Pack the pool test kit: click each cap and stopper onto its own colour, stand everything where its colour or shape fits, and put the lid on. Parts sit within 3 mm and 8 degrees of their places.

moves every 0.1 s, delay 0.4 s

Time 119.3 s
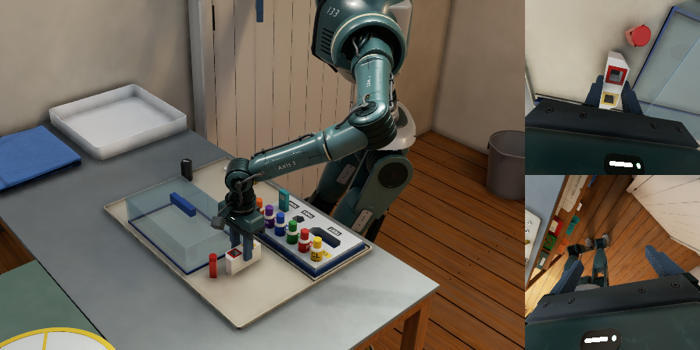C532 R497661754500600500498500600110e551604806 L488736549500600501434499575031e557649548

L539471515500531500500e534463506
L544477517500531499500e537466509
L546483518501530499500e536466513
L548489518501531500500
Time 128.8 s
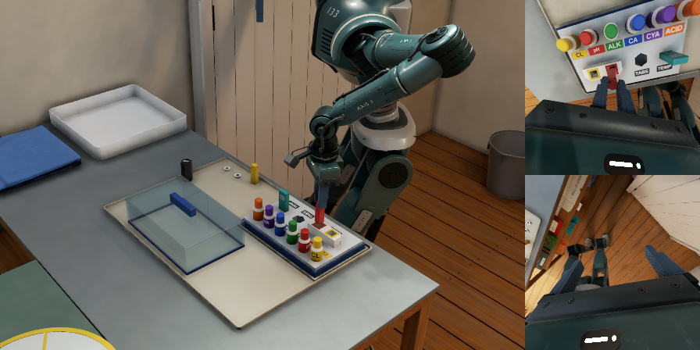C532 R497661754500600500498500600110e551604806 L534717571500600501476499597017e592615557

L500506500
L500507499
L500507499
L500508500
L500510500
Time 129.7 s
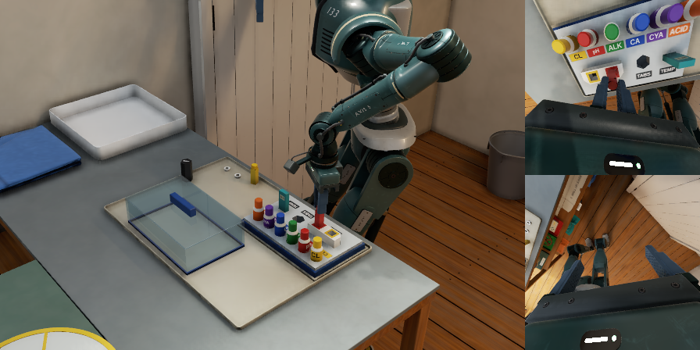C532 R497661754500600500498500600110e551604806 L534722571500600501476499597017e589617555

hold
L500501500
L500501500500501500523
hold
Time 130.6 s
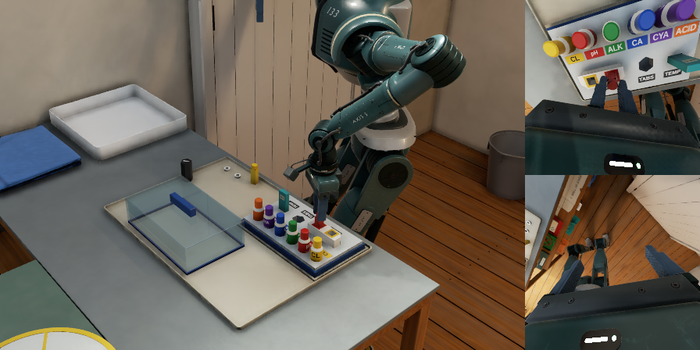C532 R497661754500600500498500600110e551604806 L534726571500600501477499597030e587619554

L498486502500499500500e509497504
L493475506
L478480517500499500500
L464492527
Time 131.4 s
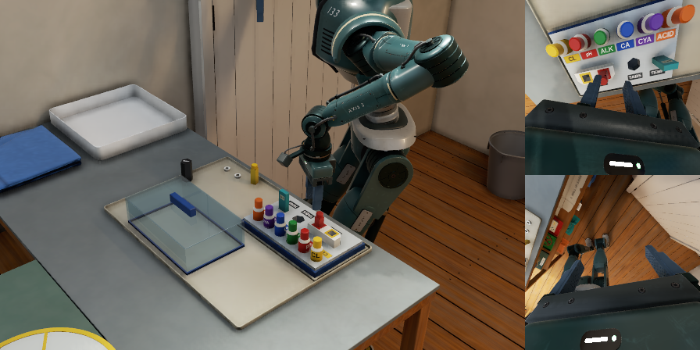C532 R497661754500600500498500600110e551604806 L526718578500600501476499597040e584622552

L456500534500499500500
L456500534
L456500535500499500500e445535513
L457500534500498500500e447528518
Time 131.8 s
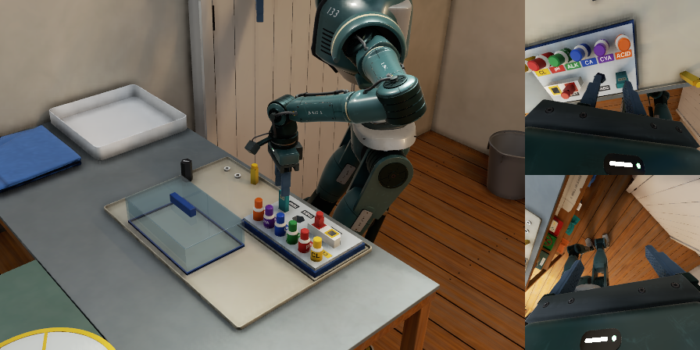C532 R497661754500600500498500600110e551604806 L507718593500600501474499597040e564642547

L457500534
L457500535500499501500
L456500535500499501500
L456501534
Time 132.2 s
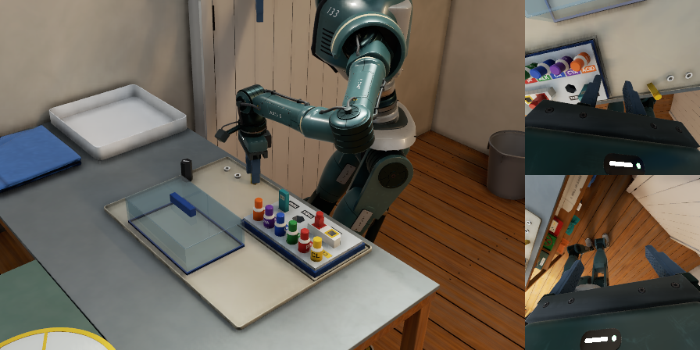C532 R497660754500600500498500600110e551604806 L489718608500600500472500596040e541657552

L456503534500499500500
L457505534500499501500
L457508534500499501500
L459510532500499501500
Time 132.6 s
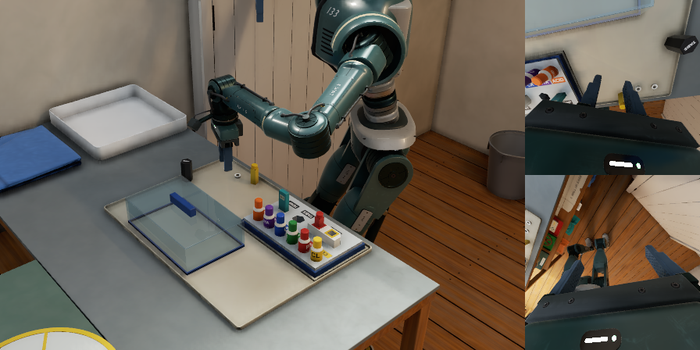C532 R497661754500600500498500600110e551604806 L473718621500600500470500596040e525664562

L466512525500499501500
L476513518
L487511510
L494508504
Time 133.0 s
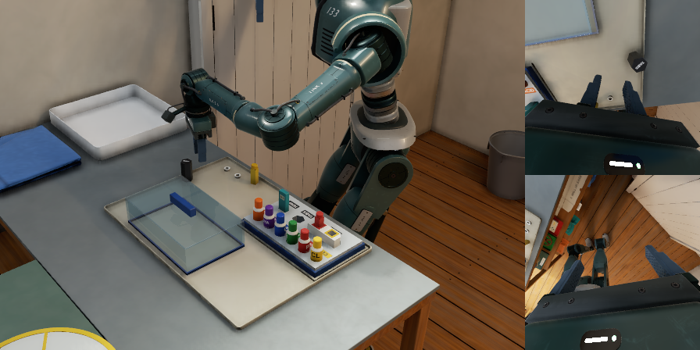C532 R497661754500600500498500600110e551604806 L453721637500600500469500595040e506669583

hold
L500502500500499500500
hold
L500500500
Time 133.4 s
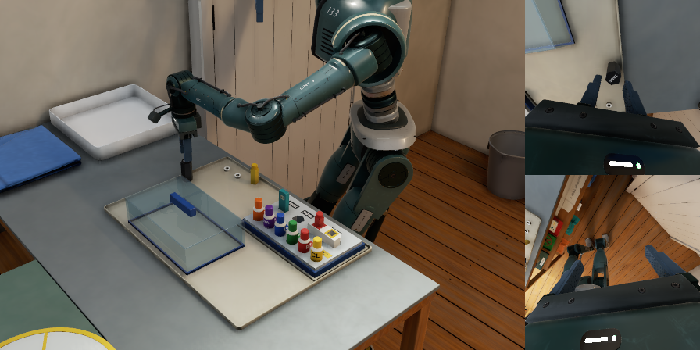C532 R497661754500600500498500600110e551604806 L446725643500600500468500595040e502671590

L500501499
L500510499e501500498
L500519499
L500521499
L500517500
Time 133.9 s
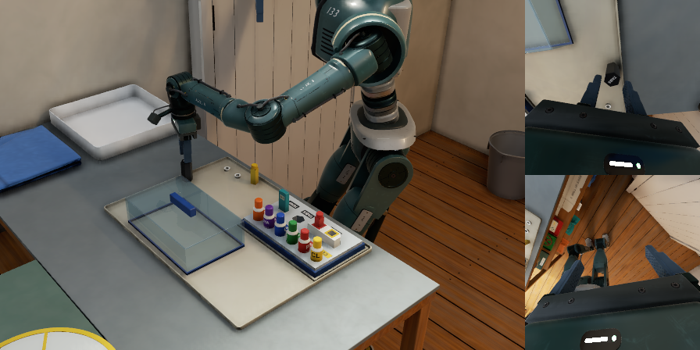C532 R497661754500600500498500600110e551604806 L446726643500600500467500595040e502671591

L500510500
hold
hold
hold
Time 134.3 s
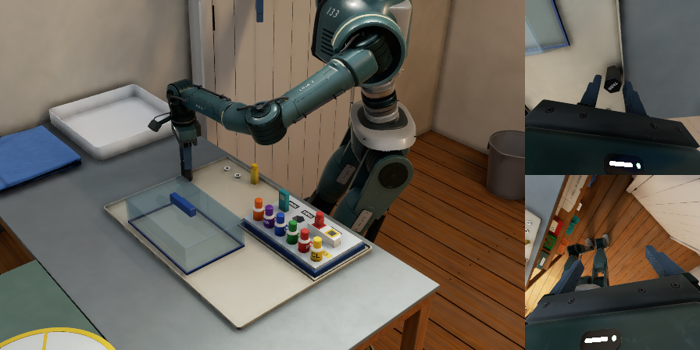C532 R497661754500600500498500600110e551604806 L446733642500600500468500595040e502673591

L500500500500500500484
hold
hold
hold
L500500500500500500494
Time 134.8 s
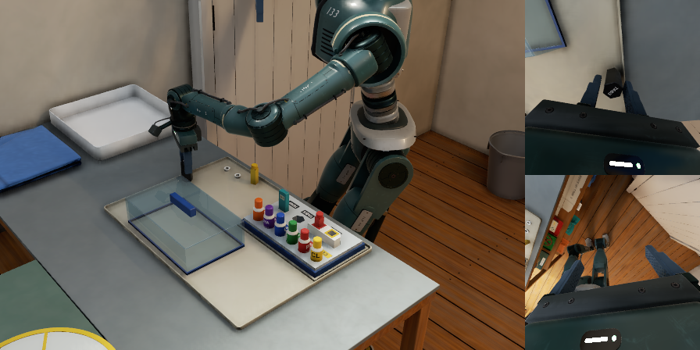C532 R497661754500600500498500600110e551604806 L446734642500600500468500595040e502674591

hold
L501492499501499500500
L503479498501498500500
L509466493500497500500
L518460486500496500500
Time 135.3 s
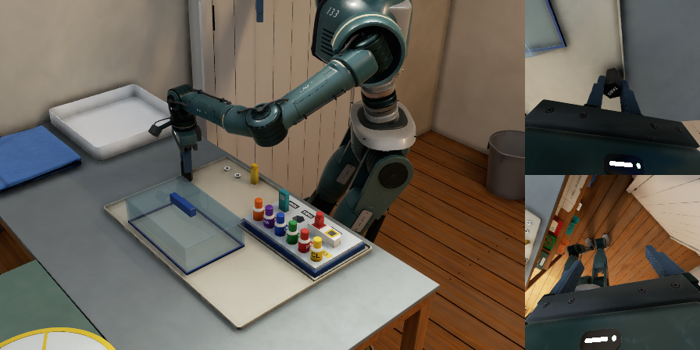C532 R497661754500600500498500600110e551604806 L446734642500600500468500595027e502674591

L527462480500496500500
L534469475500496500500
L539476471500495499500
L543483469500495499500e532488463
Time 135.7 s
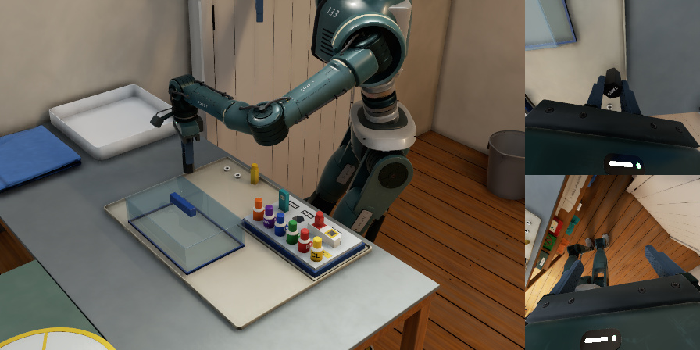C532 R497661754500600500498500600110e551604806 L450722639499600501464499593027e504670585

L544489469500495499500
L544494468500495499500
L544498468500495499500
L545500467500495499500
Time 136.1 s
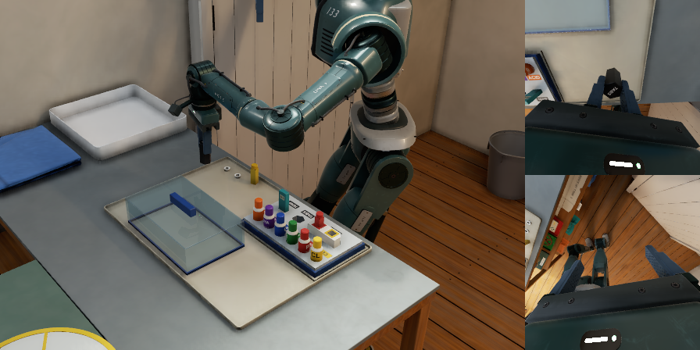C532 R497661754500600500498500600110e551604806 L465711627499600501457499590027e515665570

L546500468500495499500
L545500468500495499500
L544500468500495500500
L544500468500496500500
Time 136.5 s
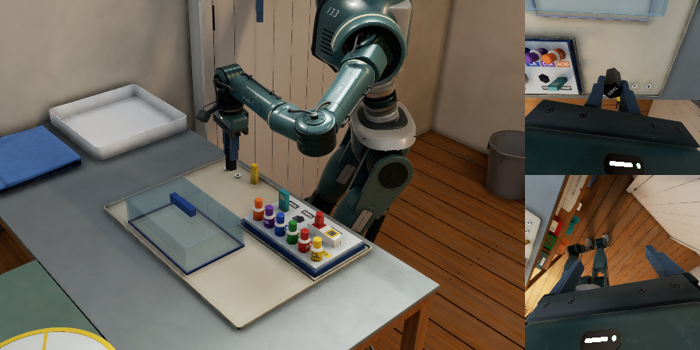C532 R497661754500600500498500600110e551604806 L484710613499600501451499587027e534660556

L544500469500496499500
L544500468500495499500
L540509471500495500500
L532525477500495500500
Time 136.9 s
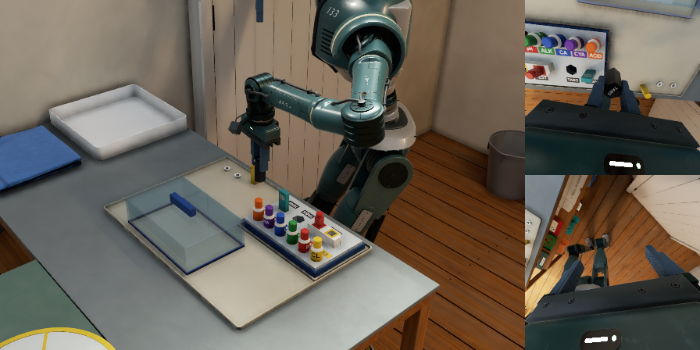C532 R497661754500600500498500600110e551604806 L502710599499600501445498583027e558646547

L523535484500496500500
L513534491500497500500
L505525497500497500500
L502515500
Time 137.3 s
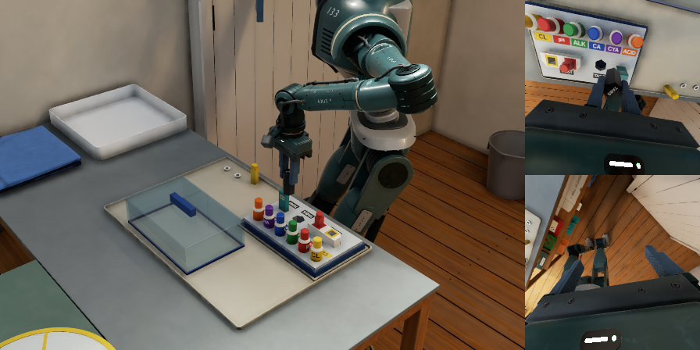C532 R497661754500600500498500600110e551604806 L517713588499600501440498580027e575631548

L500507500
hold
L500500500
hold
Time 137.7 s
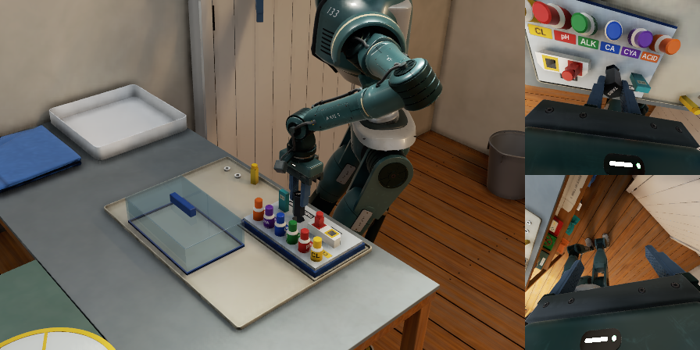C532 R497661754500600500498500600110e551604806 L522726585499600501436498577027e575629549

hold
L500502500499500499500
L499505500499499499500
L499507500
L500507500
L501508500
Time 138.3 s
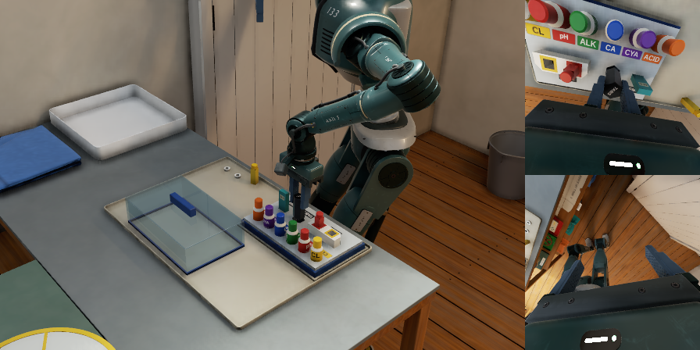C532 R497661754500600500498500600110e551604806 L522727585499600501436499577027e575630548

L500510500
L500512500
L500511500
L500507500
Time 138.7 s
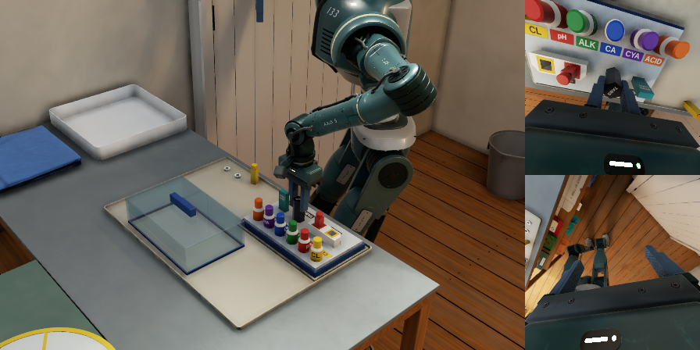C532 R497661754500600500498500600110e551604806 L522729585500600501435500576027e573632548

hold
hold
hold
L500501500500500500510
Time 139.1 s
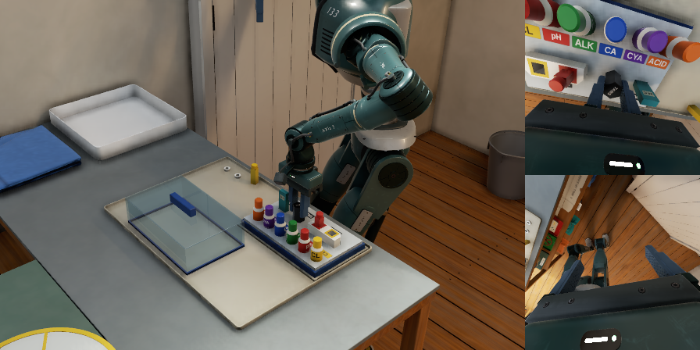C532 R497661754500600500498500600110e551604806 L522734585500600501435500576027e571634547

L500501500500500500509
hold
hold
L500492500
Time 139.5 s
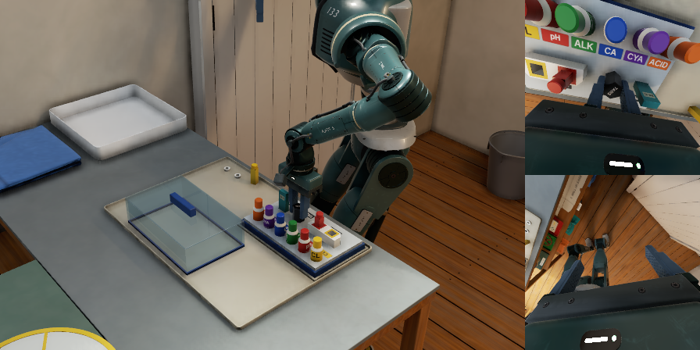C532 R497661754500600500498500600110e551604806 L522734585500600500435500576032e571635547

L499478500
L495468507
L487466519
L480474532501500500500
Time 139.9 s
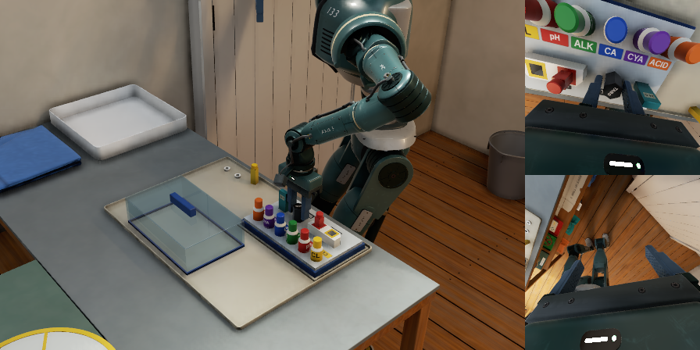C532 R497661754500600500498500600110e551604806 L522733585500600500435500576036e571634547

L476485541
L474494545
L473499547e445549506
L473502548
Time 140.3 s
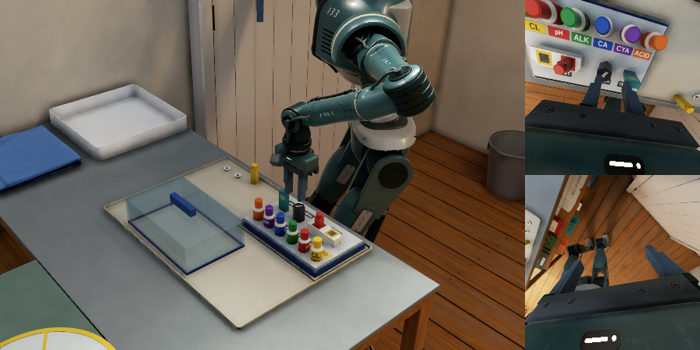C532 R497661754500600500498500600110e551604806 L517720593500600501435499576036e570635547

L473503548
L475506547
L475508548
L478511543
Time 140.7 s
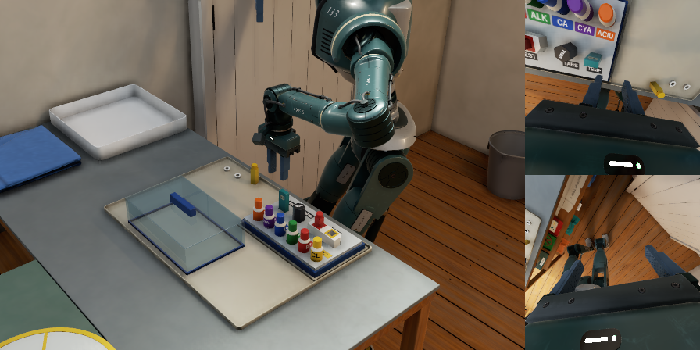C532 R497660754500600500498500600110e551604806 L506719613500600501435499576036e549655550

L483512533
L490512520
L495509510
L498506504
